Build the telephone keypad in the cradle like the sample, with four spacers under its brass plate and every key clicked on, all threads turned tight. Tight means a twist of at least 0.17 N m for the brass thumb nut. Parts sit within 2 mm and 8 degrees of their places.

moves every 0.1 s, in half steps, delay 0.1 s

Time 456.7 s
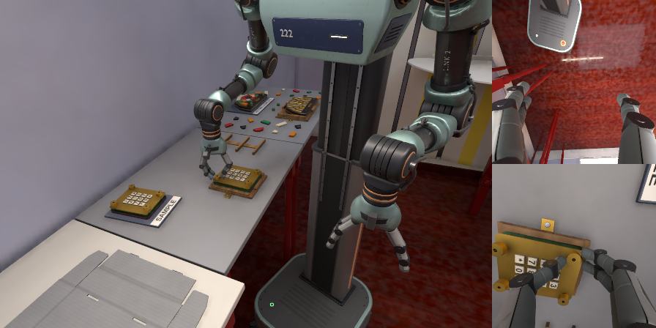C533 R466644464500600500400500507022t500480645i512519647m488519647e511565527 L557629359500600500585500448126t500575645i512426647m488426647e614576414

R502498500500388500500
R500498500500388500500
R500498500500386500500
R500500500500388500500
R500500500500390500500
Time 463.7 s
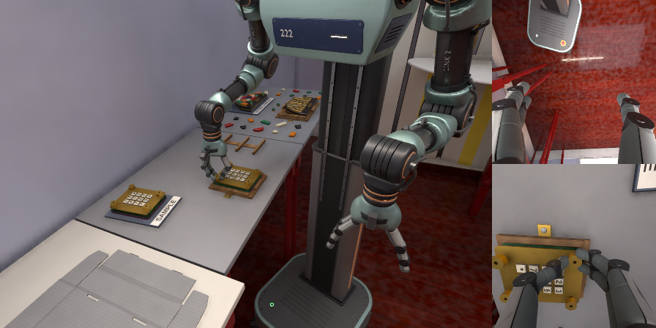C533 R467645464500600500408500540009t500485645i512510646m488512646e511566526 L557629359500600500585500448126t500575645i512426647m488426647e614576414

R497504505502520500500
hold
hold
R497504503500500500500
R499504504500506500500m500482492
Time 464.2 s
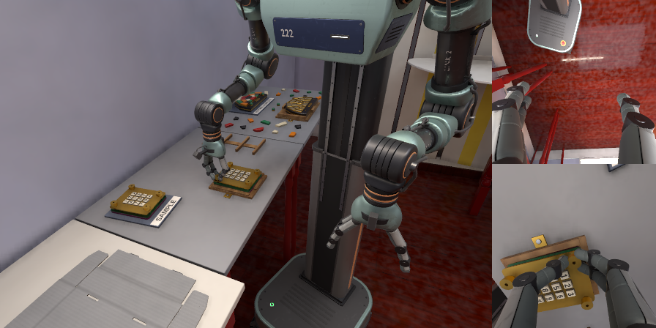C533 R466645464500600500421500562008t500485645i512509645m488511646e511566526 L557629359500600500585500448126t500575645i512426647m488426647e614576414

R499504504500542500500
R499504504500574500500
R499504506500556500500i500485493
hold
Ri500490495m500479490
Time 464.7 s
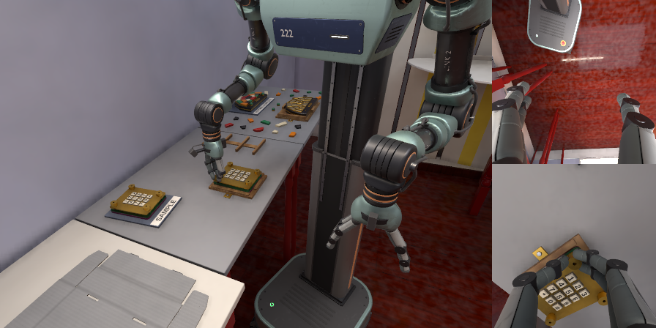C533 R466645464499600500450500587008t500485645i512505644m488513646e511566526 L557629359500600500585500448126t500575645i512426647m488426647e614576414

hold
Rt500519491i500494497m500484493
R505498505t500506498i500498499m500494498
R505492503t500499500i500501500m500501500
R505492503500496498500t500498500i500502500m500502500
R505492503t500497500i500503500m500503500
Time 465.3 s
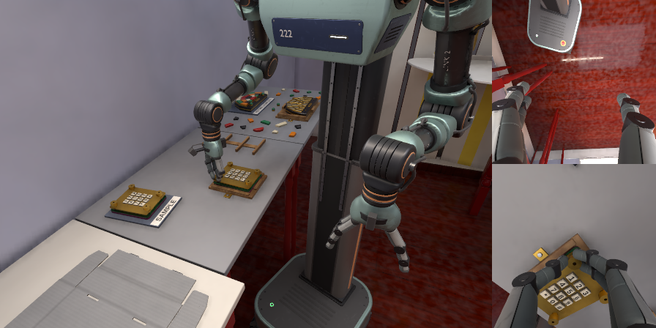C533 R466645464500600500450500586012t500482645i512507645m488516647e511566526 L557629359500600500585500448126t500575645i512426647m488426647e614576414

R505494503500496500500t500497500i500503500m500504500
R505496503500492500500t500496500i500510501m500504500
R504496501500472500500t500496500i500513501
R502498500500448500500t500499500i500514502
R500500500500422500500t500501500i500508501
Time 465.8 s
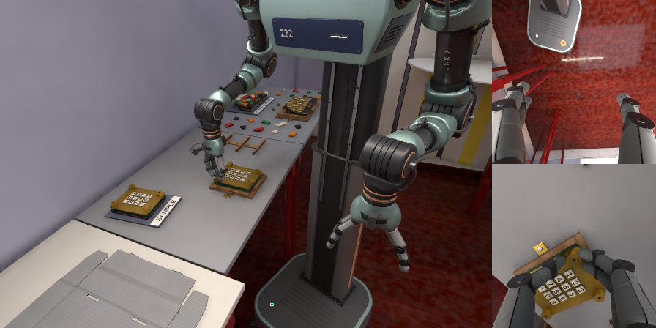C533 R467644464500600500437500577024t500478645i512517645m488520647e511565527 L557629359500600500585500448126t500575645i512426647m488426647e614576414

R500500500500400500500i500501501
R500498500500390500500
R500498500500390500500
R500500500500426500500
R500500500500468500500
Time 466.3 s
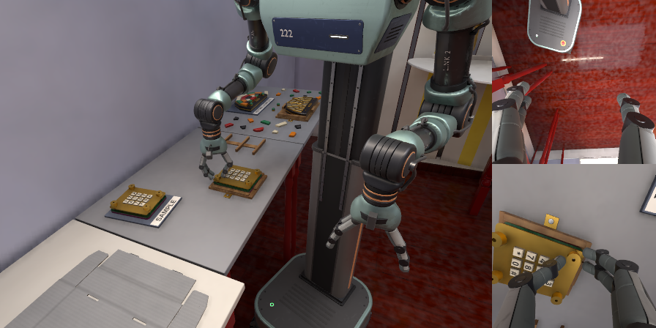C533 R466644464500600500400500496024t500479645i512521647m488520647e510565527 L557629359500600500585500448126t500575645i512426647m488426647e614576414

hold
hold
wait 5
R500504500t500505500i500495500m500495500
R500508500
R500506498t500505500i500495500m500495500
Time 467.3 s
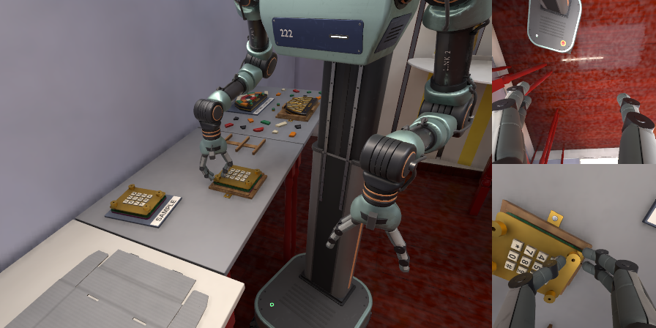C533 R466645464500600500401500490021t500481646i512519647m488518647e510565527 L557629359500600500585500448126t500575645i512426647m488426647e614576414

Rt500499500i500495500m500495500
Ri500495500m500495500
Ri500495500m500495500
R500500500i500495500m500495500
Ri500495500m500500499
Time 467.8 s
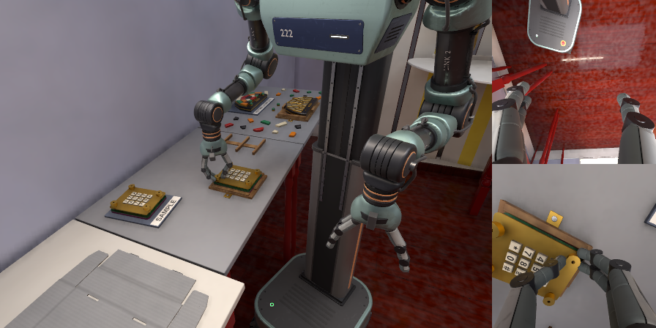C533 R466645464500600500401500490015t500480646i512512647m488512647e511566526 L557629359500600500585500448126t500575645i512426647m488426647e614576414

Ri500495500m500501500
Rt500505498i500497498m500496498
Rt500514495i500491496m500488496
Rt500520492i500486493m500484494
R500500500500508500500t500518493
R500502502500542500500
R498504502500572500500
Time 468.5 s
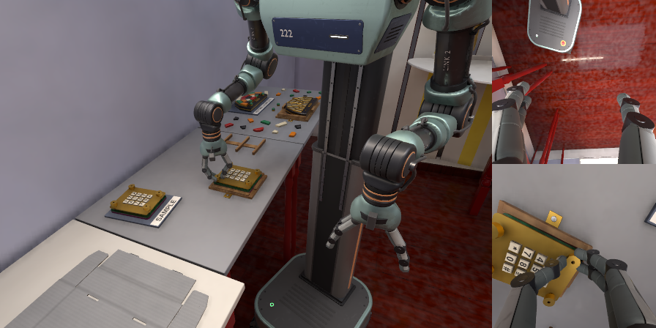C533 R466645464500600500400500492010t500482645i512508646m488510646e511566526 L557629359500600500585500448126t500575645i512426647m488426647e614576414

R498504502500556500500t500520491i500486493m500484493
R498506502t500523489i500486493m500481491
Rt500525488i500487493m500478490
hold
R499504504t500519492i500492496m500483493
R501502504500498500500t500507498i500497499m500494498
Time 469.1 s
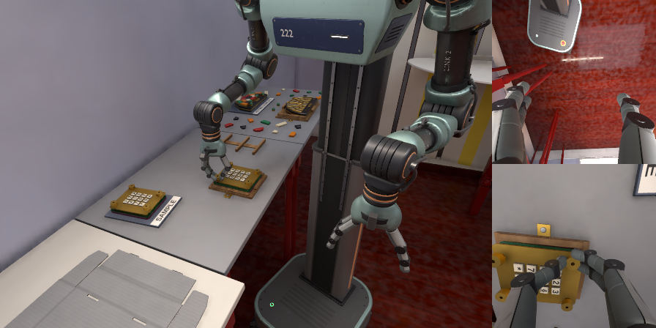C533 R466645464500600500404500528008t500482645i512504644m488511646e510566526 L557629359500600500585500448126t500575645i512426647m488426647e614576414

R503500503500496500500t500499500i500501500m500501500
R503498503500496500500t500498500i500502500m500502500
R503496503t500497500i500503500m500503500
R503492503t500496500i500504500m500504500
R503490503t500490500i500518501m500513500
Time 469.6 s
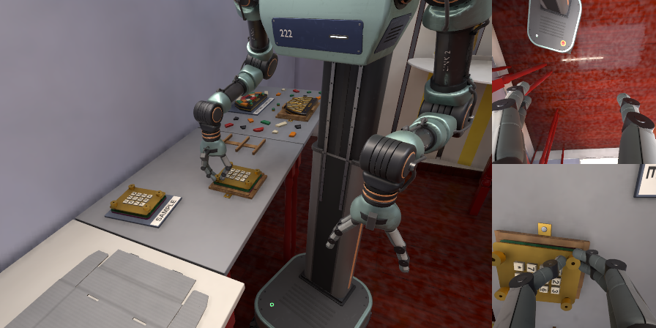C533 R466645464500600500403500526015t500479645i512507645m488515647e511566526 L557629359500600500585500448126t500575645i512426647m488426647e614576414

Rt500493500i500521500m500511500
Rt500497500i500521500m500508500
R498498500t500501500i500508500
R498498500i500500501
Rt500504500m500495500
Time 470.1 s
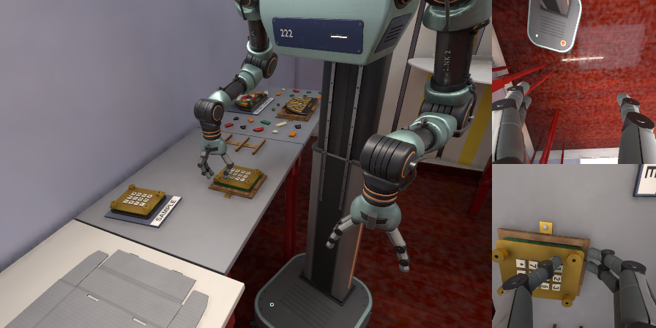C533 R466644464500600500403500526037t500473646i512529646m488525647e510565527 L557629359500600500585500448126t500575645i512426647m488426647e614576414

R502502500t500505500i500496501m500494500
R504504501t500505500i500495500
R504504501t500505500i500494500m500494500
R502504500500498500500t500505500i500494500m500494500
Rt500505500i500494500m500494500
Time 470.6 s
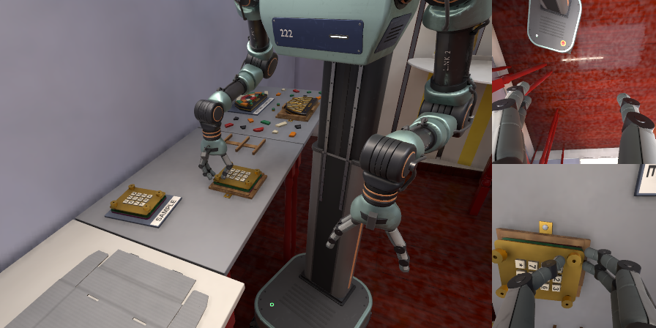C533 R467645464500600500403500526026t500479646i512523647m488519647e511565527 L557629359500600500585500448126t500575645i512426647m488426647e614576414

R500500500t500505500i500494500m500494500
R500500500500498500500t500501500i500494500m500494500
Ri500494500m500499500
Ri500494499m500499499
Ri500497499
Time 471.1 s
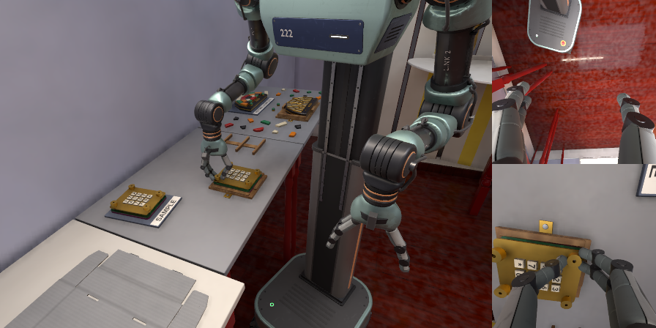C533 R467645464500600500403500524016t500481646i512515647m488513648e511565527 L557629359500600500585500448126t500575645i512426647m488426647e614576414

R502498500500498500500t500511496i500493497m500490497
R502498500t500519492i500488495m500485494
Rt500520491i500486494m500484494
hold
Ri500486494
R500498498500498500500i500485494
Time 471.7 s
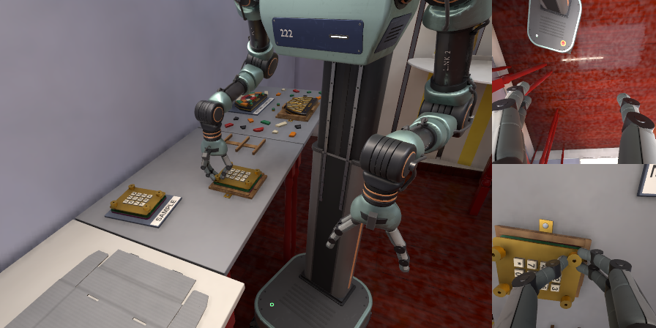C533 R467645465500600500403500523011t500484645i512513647m488510646e511565527 L557629359500600500585500448126t500575645i512426647m488426647e614576414

Rt500519492m500488495
hold
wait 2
R500498500500524500500
R500498500500544500500i500484493m500489495
R500498500500532500500
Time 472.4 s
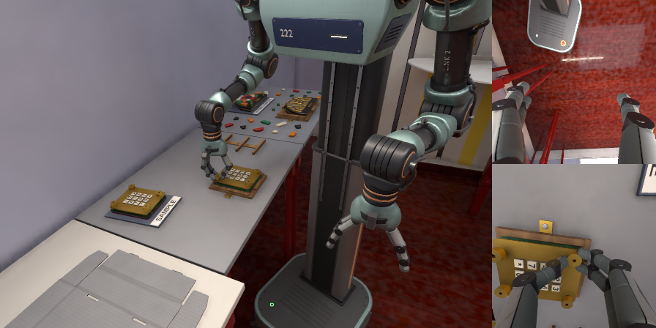C533 R467645464500600500404500529010t500484645i512513647m488509646e511565527 L557629359500600500585500448126t500575645i512426647m488426647e614576414

hold
R500498500m500488495
Rt500521490i500484493m500486494
R500498500500502500500t500524487i500481491m500483492
R500498500500518500500
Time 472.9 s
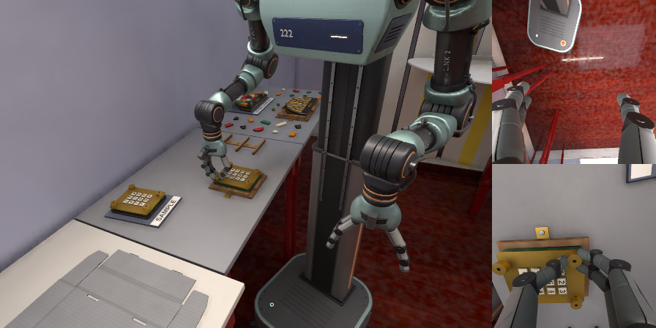C533 R467645464500600500409500542010t500484645i512512646m488510646e511566527 L557629359500600500585500448126t500575645i512426647m488426647e614576414

R500498500500530500500t500519491i500485493m500487494
R500498500500522500500t500517492i500487494m500488495
Rt500519491i500486494m500486494
Rt500521490i500485493m500483493
Rt500523488i500483492m500481491
R502498502500504500500
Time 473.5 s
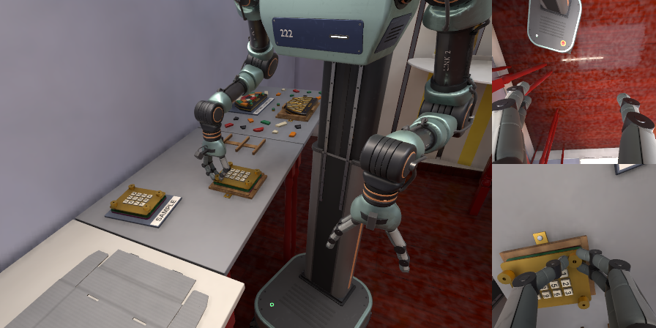C533 R467645464500600500417500555009t500485645i512511646m488511646e511566526 L557629359500600500585500448126t500575645i512426647m488426647e614576414

R502498502500518500500
R502498502500530500500
R500498500500524500500
hold
R502498502
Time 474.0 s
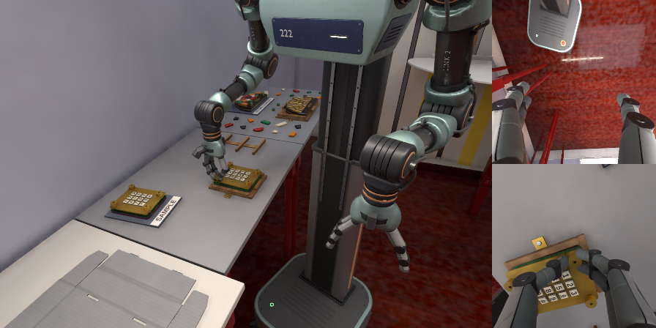C533 R467645464500600500427500568009t500485645i512510646m488511646e511566526 L557629359500600500585500448126t500575645i512426647m488426647e614576414

hold
R502498502500504500500
R502498502500520500500
R502498502500534500500
R502498502500526500500
hold
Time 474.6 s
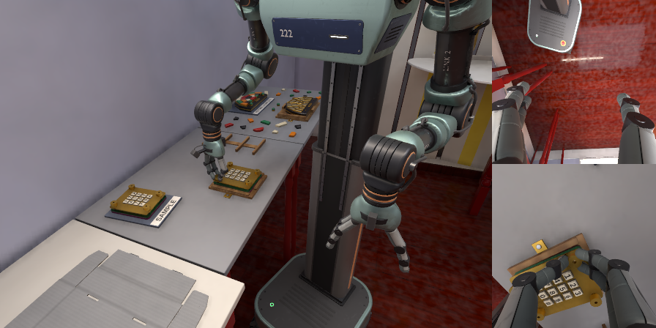C533 R467645464500600500436500577009t500485645i512510645m488512647e511566526 L557629359500600500585500448126t500575645i512426647m488426647e614576414

hold
R502498502500500500500t500518492i500489495m500483493
R502498502500496500500t500506498i500496499m500494498
R502498502500496500500t500499500i500501500m500501500
R503498503500498500500t500498500i500502500m500502500
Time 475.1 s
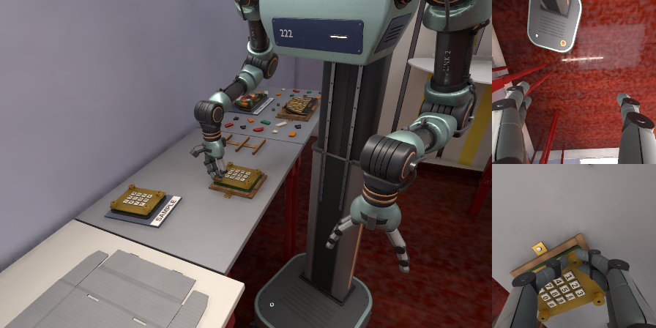C533 R466645464500600500437500578010t500484645i512510646m488513647e511566526 L557629359500600500585500448126t500575645i512426647m488426647e614576414

R503498503500498500500t500497500i500504500m500503500
R503498503500498500500t500497500i500504500m500504500
R502494502t500487500i500516500m500514500
R502486500t500483500i500522500m500518500
R502476498t500488500i500521500
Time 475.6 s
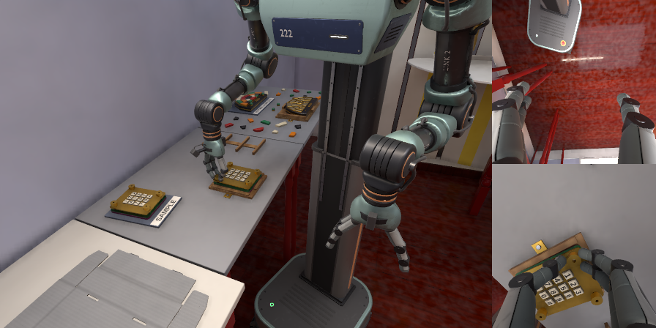C533 R467645464500600500436500577022t500478645i512516646m488518647e511565527 L557629359500600500585500448126t500575645i512426647m488426647e614576414

R500464500i500510500
R500452500m500503499
R500444500i500499500
R500448500
R502458500
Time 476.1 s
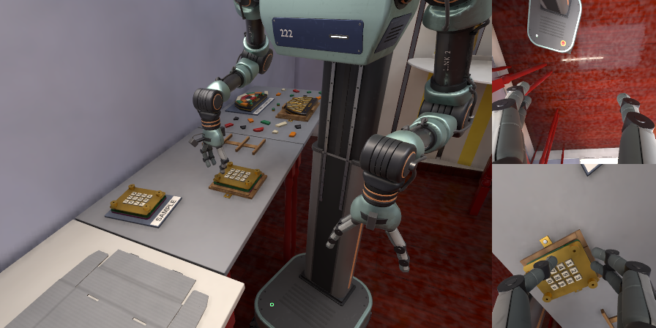C533 R467632464500600500436500577050t500466645i512534646m488533646e504560534 L557629359500600500585500448126t500575645i512426647m488426647e614576414

R502470500
R500484498
R500492500
hold
hold
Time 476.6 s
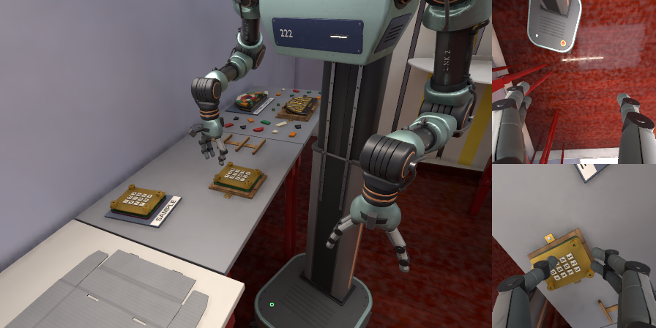C533 R467627464500600500436500577050t500466645i512533646m488533646e500558536 L557629359500600500585500448126t500575645i512426647m488426647e614576414

hold
hold
hold
hold
hold
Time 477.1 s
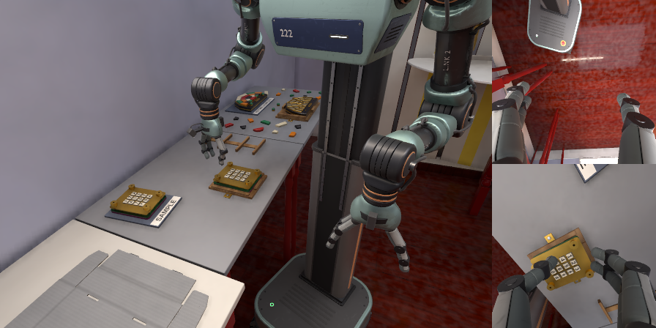C533 R467627465500600500436500577050t500466645i512533646m488533646e500558536 L557629359500600500585500448126t500575645i512426647m488426647e614576414

hold
hold
hold
hold
hold
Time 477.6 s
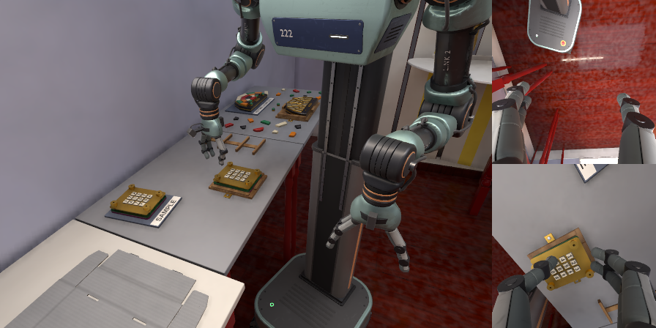C533 R467627464500600500436500577050t500466645i512533646m488533646e500558536 L557629359500600500585500448126t500575645i512426647m488426647e614576414

done
